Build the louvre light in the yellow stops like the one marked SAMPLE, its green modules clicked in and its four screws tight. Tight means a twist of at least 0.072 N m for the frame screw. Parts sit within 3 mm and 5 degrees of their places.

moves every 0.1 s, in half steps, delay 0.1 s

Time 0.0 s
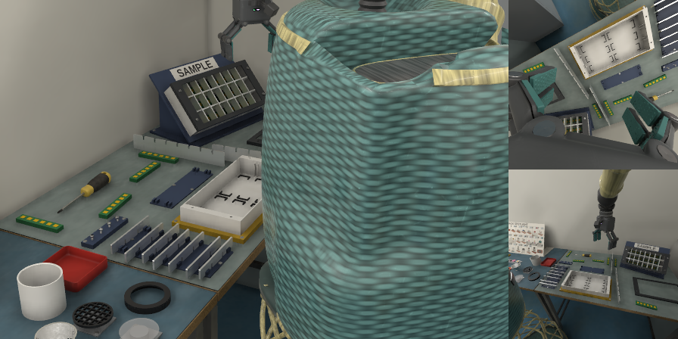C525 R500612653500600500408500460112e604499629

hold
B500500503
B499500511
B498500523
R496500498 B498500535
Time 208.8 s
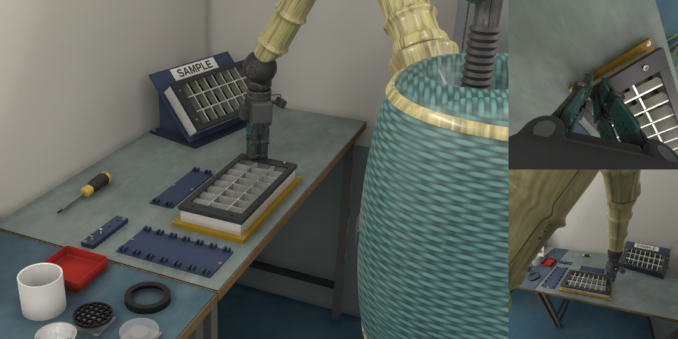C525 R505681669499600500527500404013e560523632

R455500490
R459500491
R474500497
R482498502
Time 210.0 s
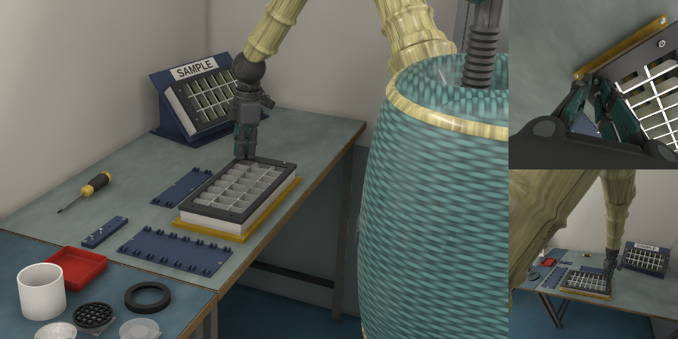C525 R497681667496600499527500404017e558524632

hold
hold
R500502498
R500502498500504500483
R500504502500526500500
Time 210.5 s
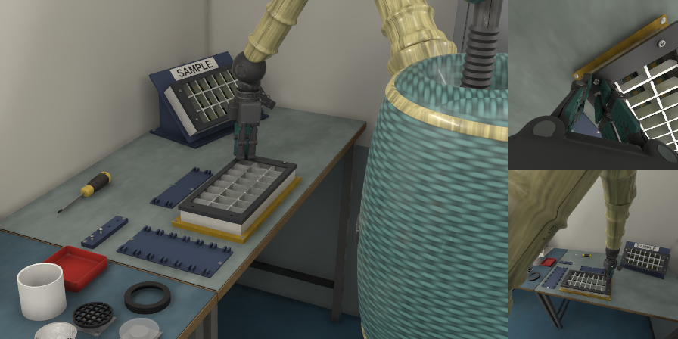C525 R497681667496600499527500404017e558524632

R499502508500552500500
R501502510500580500500
R504502513500604498500
R508502515500616498500
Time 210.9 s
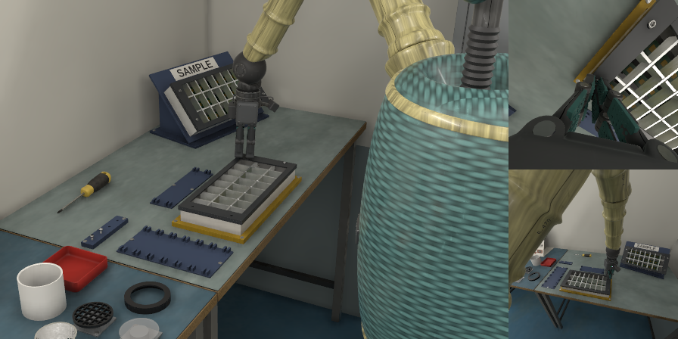C525 R497681669495600500480499402008e547522625

R510502513502618498500
R515502510502618498500
R517502508502618496500e424502446
R520502504500616496500e422508446
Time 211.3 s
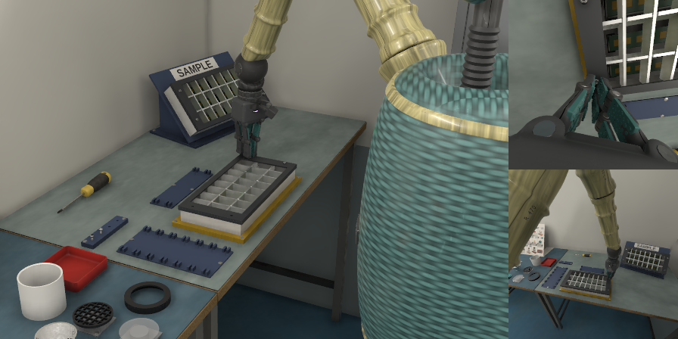C525 R499681672497600503411499455008e532522615

R520502500500616496500e419514442
R518502498500616496500e415518439
R519500494500616496500
R517500490500616496500
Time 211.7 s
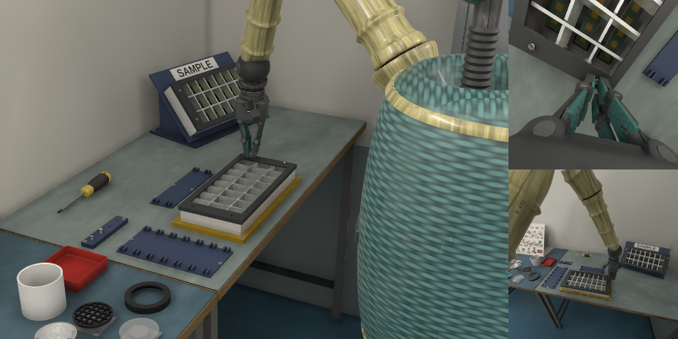C525 R502681672500600503409499540008e517524604

R515500490500614496500
R511500489500594496500
R507500493500562496510
R504498499500510496509
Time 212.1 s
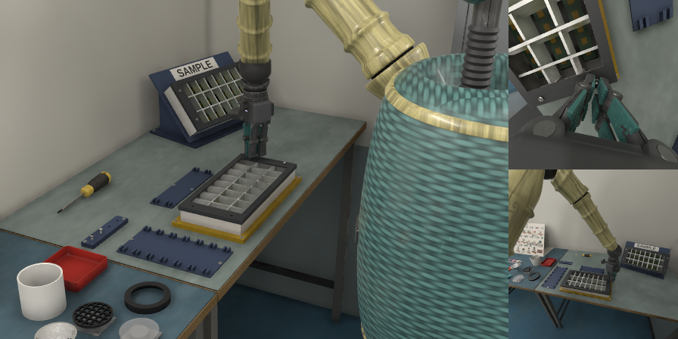C525 R504682669503600501461500592008e503530593

R501498504500462498500
R497498508500422498500
R493498509500394500500
R487498508500384500500
